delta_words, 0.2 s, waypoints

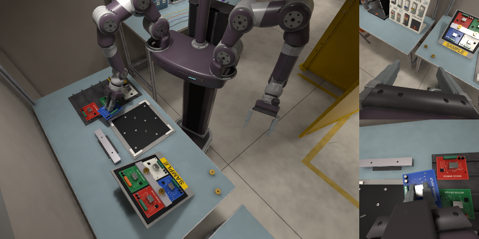R -393 886 684, -40 80 -44, -75 -1 66, 21. L 357 734 455, -31 68 -66, -89 4 46, 94. Base. Camera 1835, 1 83 56, 100 -1 0

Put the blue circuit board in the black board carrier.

R right 51 down 2 near 26 ccw 19 tipright 1 close 9 L right 0 B500500500
